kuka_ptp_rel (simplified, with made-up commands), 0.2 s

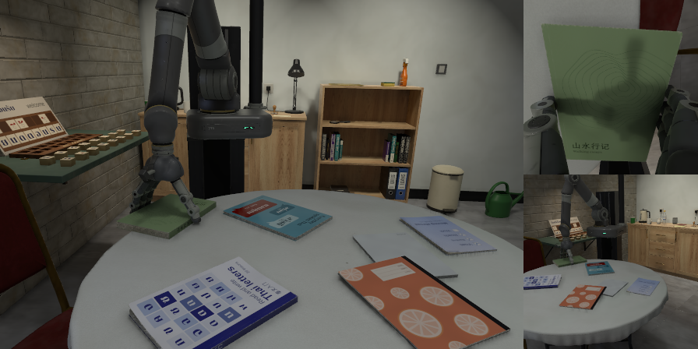R joints 20 34 -14 141 52 11 36, 332 -181 21, 0 0 -100, -56 -83 0, 152, tips 0 -101 171, 30 95 175, 0 95 175, -30 95 175. Torso joints 747. Base. Camera 1353 -110 434, -94 20 -29, 20 98 2

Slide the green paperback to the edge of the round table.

PTP_REL {A1 0.41, A2 -0.14, A3 0.34, A4 0.36, A5 0.30, A6 -0.40, A7 -0.27}
